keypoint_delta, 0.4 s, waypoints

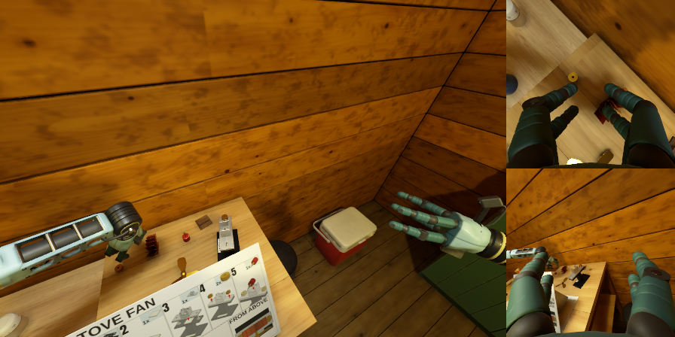R 353 343 276, -76 7 65, 62 37 69, 112, tips 19 -66 131, 19 66 131, -19 66 131, -19 -66 131. L -435 597 320, -42 90 13, 30 0 96, 36, tips 19 26 132, 19 -26 131, -19 -26 131, -19 26 131. Base. Camera 714, 0 62 78, 100 0 0

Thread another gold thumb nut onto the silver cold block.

R500500500499500501500500500 L459559487456488471490488466i500500500m500500500r500500500 B500500500
